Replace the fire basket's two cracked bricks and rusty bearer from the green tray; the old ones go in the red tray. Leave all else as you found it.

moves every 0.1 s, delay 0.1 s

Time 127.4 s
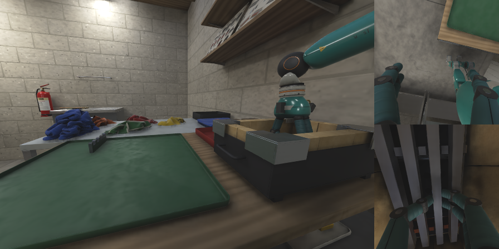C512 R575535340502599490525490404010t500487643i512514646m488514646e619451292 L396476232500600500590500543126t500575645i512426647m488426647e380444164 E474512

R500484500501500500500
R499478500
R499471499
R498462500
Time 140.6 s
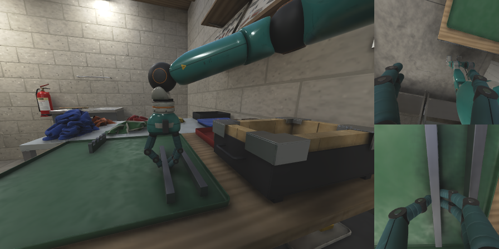C512 R483545335498600502596501527010t500484644i512512646m488512646e554464325 L396476232500600500590500543126t500575645i512426647m488426647e381445163 E474512

hold
R500503500t500523489i500479490m500479490
R500502500t500508497i500493497m500493497
Rt500499500i500501500m500501500
R500501500t500498500i500502500m500502500
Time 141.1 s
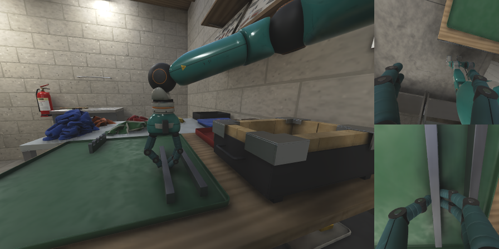C512 R483545335498600502596501527011t500484644i512512647m488512646e554464325 L396477232500600500590500543126t500575645i512426647m488426647e380445163 E474512

R501500500t500497500i500503500m500503500
R501497500t500496500i500504500m500503500
R500485500i500503500m500503500
R501470499500501499500i500504500m500504500
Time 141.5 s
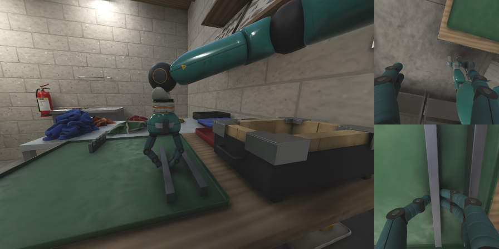C512 R483545335498600502596501527018t500480644i512516647m488515647e555464325 L396477232500600500590500543126t500575645i512426647m488426647e381445163 E474512

R505457500500507497500t500500501i500504500m500504500
R512451501501513495500
R525452501501518493500t500500501m500502500e512470494
R539457501500523491500e520470492
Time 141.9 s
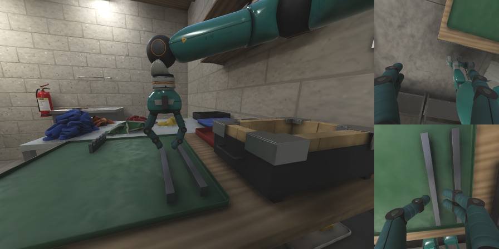C512 R486528335503600503598497517024t500479645i512520647m488520647e557455323 L396477232500600500590500543126t500575645i512426647m488426647e381445163 E474512

R550466502499526489500
R555475503498527488500
R559484503496529488500
R561488503495531488500
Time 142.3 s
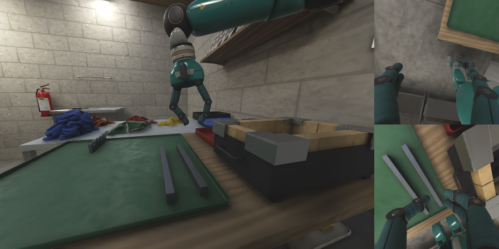C512 R506512336518598498596482480025t500478645i512521647m488521647e568445320 L396477232500600500590500543126t500575645i512426647m488426647e380445163 E474512

R562493504493531489500
R563496504492531489500e533501491
R564499504491531490500e531502488
R562500504491529492500
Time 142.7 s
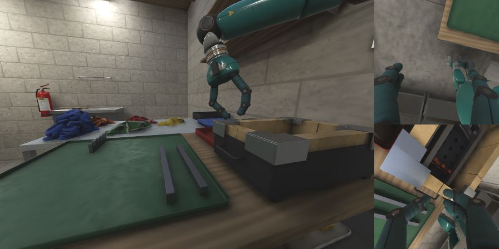C512 R534509337528593477572464441025t500478645i512521647m488521647e584445316 L396477232500600500590500543126t500575645i512426647m488426647e381445163 E474512

R563503504491527493500
R563506504491526494500
R557517503492523495500
R549527501493518497500
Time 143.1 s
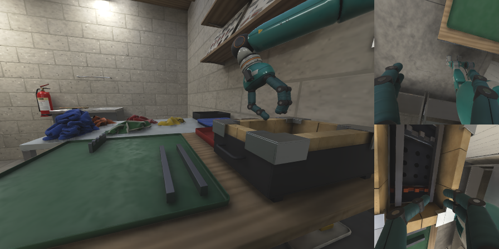C512 R562509338522586453538448423025t500478645i512521647m488521647e598448310 L396476232500600500590500543126t500575645i512426647m488426647e380445163 E474512

R533535494495511498500
R515538487498504499500
R505532487
R502521490501500500500e503501497
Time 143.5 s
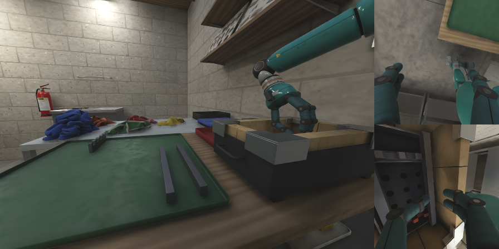C512 R576524336515581443522441422025t500478645i512521647m488521647e604453307 L396476232500600500590500543126t500575645i512426647m488426647e380444163 E474512

R501510495
hold
hold
hold
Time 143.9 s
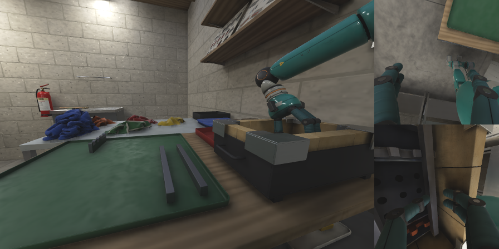C512 R577530333514581444521442422025t500478645i512521647m488521647e605454307 L396476232500600500590500543126t500575645i512426647m488426647e380445163 E474512

R500507499
R500514499500501500500
R500515499
R500512499501500500500
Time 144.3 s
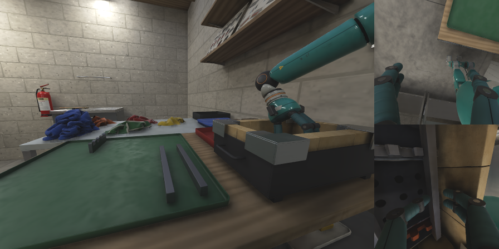C512 R577533333514581443521442421025t500478645i512521647m488521647e604455307 L396476232500600500590500543126t500575645i512426647m488426647e380445163 E474512

R500509499505500501500
R500506499510500503500
R500503500512500503500
R500501501511500503500
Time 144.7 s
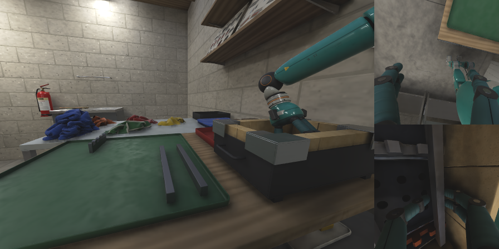C512 R577537332512587452522450416026t500478645i512521647m488521647e607455305 L396476232500600500590500543126t500575645i512426647m488426647e380445163 E474512

R500501501507500502500
R501501500503500501500
hold
hold
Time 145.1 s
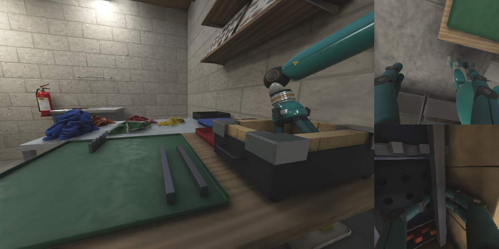C512 R577537333510591459523458412026t500478645i512522647m488522647e611453302 L396476232500600500590500543126t500575645i512426647m488426647e381445163 E474512

R501503499t500504500
R501504499t500505500
Rt500505500m500499500
Rt500505500
Rt500505500
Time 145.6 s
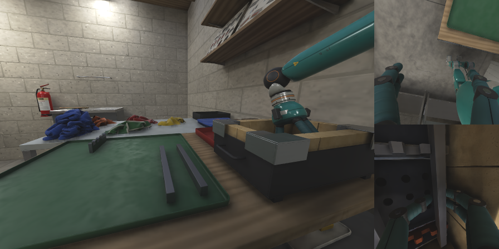C512 R577537333510591459523458412021t500483645i512522647m488522647e611453302 L396476232500600500590500543126t500575645i512426647m488426647e381445163 E474512

Rt500505500
Rt500505500
Rt500505500
Rt500507497i500493498m500492498
R501502499t500519489i500482493m500481493
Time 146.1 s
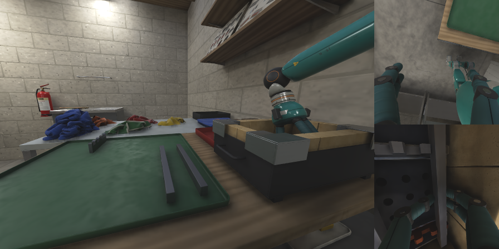C512 R577538333510591459523458412016t500489646i512522647m488522647e611453302 L396476232500600500590500543126t500575645i512426647m488426647e381445163 E474512

Rt500529480i500472488m500472488
Rt500530479i500472487m500471487
Ri500472488
Rt500529481
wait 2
R500497500
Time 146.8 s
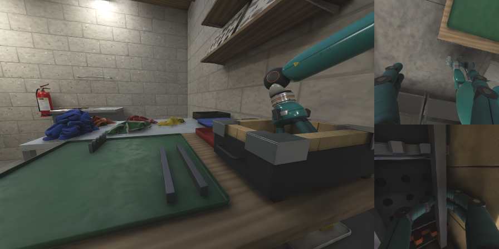C512 R577538333510591460523458412012t500491644i512520646m488520646e611453302 L396476232500600500590500543126t500575645i512426647m488426647e381445163 E474512

R500493500
R500489501
R499486502
R498483505
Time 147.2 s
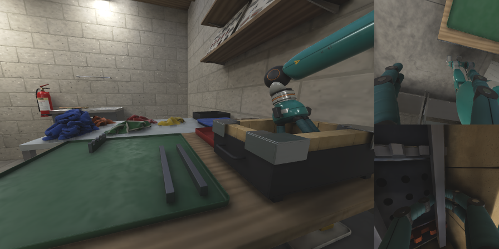C512 R577536333510591459523458412011t500490644i512519646m488519646e611453301 L396476232500600500590500543126t500575645i512426647m488426647e380444163 E474512

R497479508
R496476513
R495474517
R495467516
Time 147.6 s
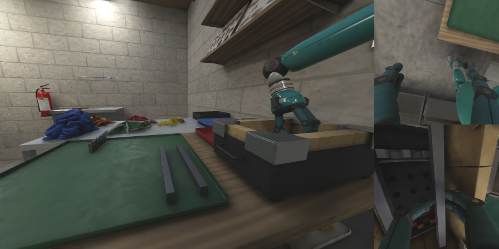C512 R576528336510591460523458412011t500490644i512518646m488519646e611452301 L396476232500600500590500543126t500575645i512426647m488426647e380444163 E474512

R494459512
R487456506501496500500e492487502
R476460501501492500500
R460473497502488500500t500530480i500475489m500475489
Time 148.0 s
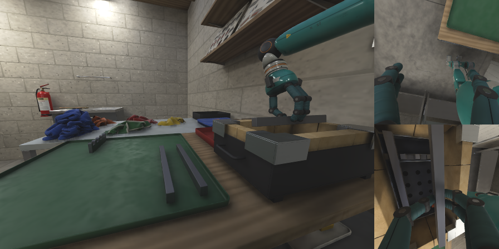C512 R573512342510591461526459412011t500490645i512518646m488518646e607448303 L396476232500600500590500543126t500575645i512426647m488426647e380444163 E474512

R446486495503484501500
R439494494503481502500
R439497493503480502500
R440498493504479502500e463493517
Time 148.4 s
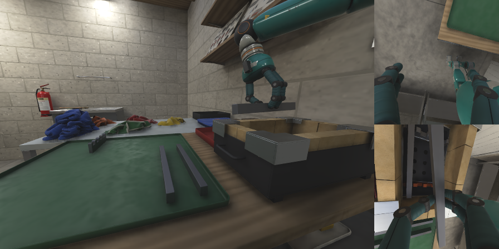C512 R552505340518593468546463419011t500490644i512518646m488518646e597445309 L396476232500600500590500543126t500575645i512426647m488426647e380444163 E474512

R440498493504477503500e460493516
R440498492503476504500e458495514
R440500492503476505500e457496511
R440501493503475505500
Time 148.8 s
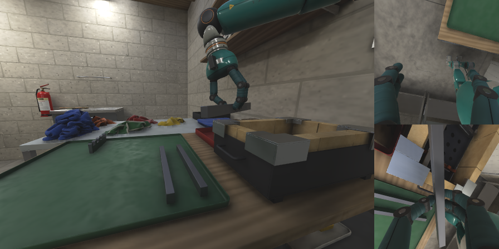C512 R525505337523595480573470438011t500490644i512518646m488518646e579443317 L396476232500600500590500543126t500575645i512426647m488426647e380445163 E474512

R440501493503475505500
R441506493502475505500
R443510493501476505500
R444515494501477505500
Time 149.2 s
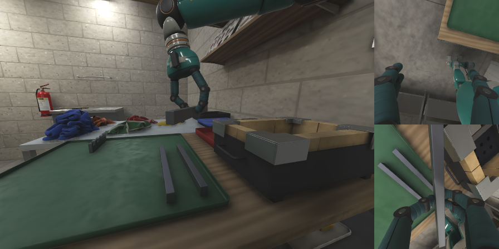C512 R499507334521597493593478470011t500490644i512518646m488518646e559444320 L396476232500600500590500543126t500575645i512426647m488426647e380444163 E474512

R446521494501477505500e457512499
R452530494501478505500e462518499
R459537495500480505500e468523499
R470543497500483504500e477525499
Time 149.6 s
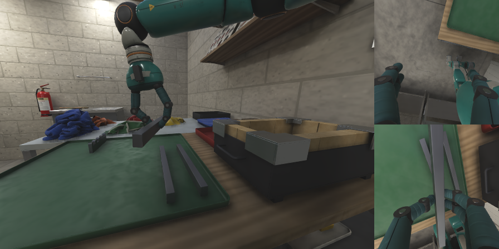C512 R475517331516599501599484504011t500491644i512518646m488518646e540450321 L396476232500600500590500543126t500575645i512426647m488426647e381444163 E474512

R481542499500486504500e485524500
R491534500500491503500e493519501
R497522500500495502500e498513501
R500508501e500505501
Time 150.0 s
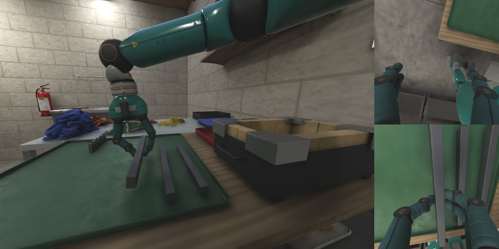C512 R465536330510599503596489525011t500491644i512518646m488518646e531461320 L396476232500600500590500543126t500575645i512426647m488426647e380444163 E474512

Re501501501
R501499500500500500500
hold
hold
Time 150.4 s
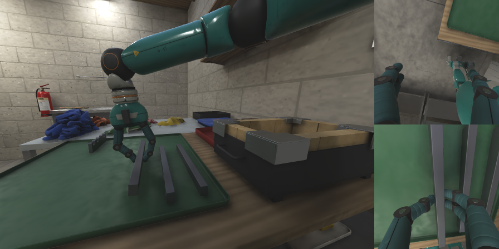C512 R465539330509600503596490527011t500491644i512518646m488518646e532463321 L396476232500600500590500543126t500575645i512426647m488426647e380444163 E474512

R502503499
R503509498501500500500
R503513498
R502512498
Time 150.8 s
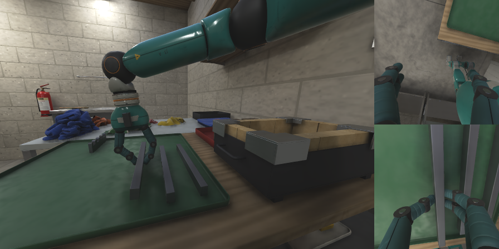C512 R465541330509600503596490527011t500491644i512518646m488518646e532464321 L396476232500600500590500543126t500575645i512426647m488426647e380444163 E474512

R502510498
R501506499
R500502500
hold
